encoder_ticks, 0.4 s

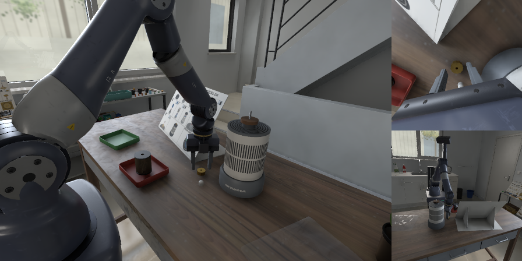R joints -9 49 89 0 42 -46, 514 75 33, 0 -1 -100, 82 -57 0, 48. Torso joints 570. Base. Camera 104 -372 438, 59 70 -40, 77 -64 3
1940,2608,3055,2044,2530,1527,48,570,0,0,2048

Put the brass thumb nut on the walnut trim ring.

1940,2635,3051,2043,2508,1527,48,570,0,0,2048
